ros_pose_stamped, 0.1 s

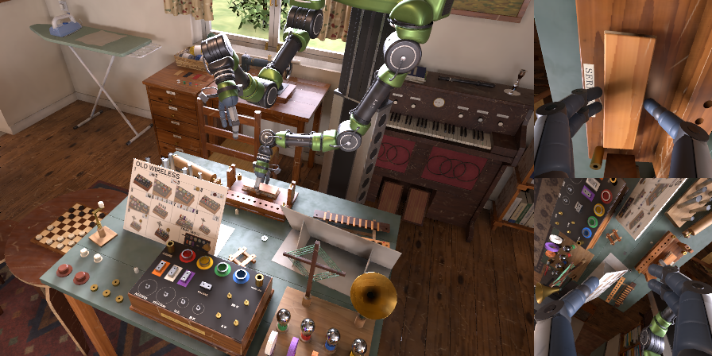R 655 -3 533, -1 10 -99, -39 -92 -9, 68, tips 0 -42 146, 12 42 147, -12 42 147. L 385 -138 41, 0 0 -100, 91 41 0, 57, tips 0 38 145, 12 -36 146, -12 -36 146. Base. Camera 1255 756 1133, -55 -54 -64, -72 69 3
right_pose: {position: {x: 0.6550, y: -0.0029, z: 0.5327}, orientation: {x: -0.979, y: 0.197, z: 0.013, w: 0.049}}
right_gripper: {position: 0.0678}
right_thumb: {thumb_x: 0.0000, thumb_y: -0.0425, thumb_z: 0.1456}
right_index: {index_x: 0.0115, index_y: 0.0424, index_z: 0.1468}
right_middle: {middle_x: -0.0115, middle_y: 0.0424, middle_z: 0.1468}
left_pose: {position: {x: 0.3848, y: -0.1378, z: 0.0413}, orientation: {x: -0.543, y: -0.840, z: 0.001, w: 0.001}}
left_gripper: {position: 0.0570}
left_thumb: {thumb_x: 0.0000, thumb_y: 0.0380, thumb_z: 0.1453}
left_index: {index_x: 0.0115, index_y: -0.0361, index_z: 0.1460}
left_middle: {middle_x: -0.0115, middle_y: -0.0361, middle_z: 0.1460}
base: {forward: 0.0000, left: 0.0000, turn_left: 0.000}

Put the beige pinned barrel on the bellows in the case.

right_pose: {position: {x: 0.6551, y: -0.0029, z: 0.5326}, orientation: {x: -0.979, y: 0.197, z: 0.013, w: 0.049}}
right_gripper: {position: 0.0521}
right_thumb: {thumb_x: 0.0000, thumb_y: -0.0344, thumb_z: 0.1446}
right_index: {index_x: 0.0115, index_y: 0.0365, index_z: 0.1463}
right_middle: {middle_x: -0.0115, middle_y: 0.0365, middle_z: 0.1463}
left_pose: {position: {x: 0.3853, y: -0.1376, z: 0.0425}, orientation: {x: -0.543, y: -0.840, z: 0.001, w: 0.001}}
left_gripper: {position: 0.0575}
left_thumb: {thumb_x: 0.0000, thumb_y: 0.0375, thumb_z: 0.1453}
left_index: {index_x: 0.0115, index_y: -0.0356, index_z: 0.1460}
left_middle: {middle_x: -0.0115, middle_y: -0.0356, middle_z: 0.1460}
base: {forward: 0.0002, left: 0.0000, turn_left: 0.000}
